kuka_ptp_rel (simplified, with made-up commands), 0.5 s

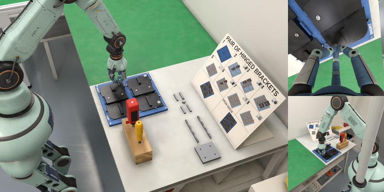R joints -14 39 112 -3 23 -103, 432 112 847, 0 0 -100, -49 87 0, 0, tips 0 -8 147, 7 4 147, -6 4 148. Torso joints 310. Base. Camera 178 -951 1927, 23 63 -74, 94 -35 -1

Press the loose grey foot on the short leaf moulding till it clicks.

PTP_REL {A1 -0.15, A2 -4.49, A3 1.06, A4 0.35, A5 3.41, A6 -0.25}
SET_thumb({thumb_x 0.0, thumb_y 1.3, thumb_z -1.1})
SET_index({index_x -1.0, index_y -1.2, index_z -1.4})
SET_middle({middle_x 1.9, middle_y -0.7, middle_z -1.5})
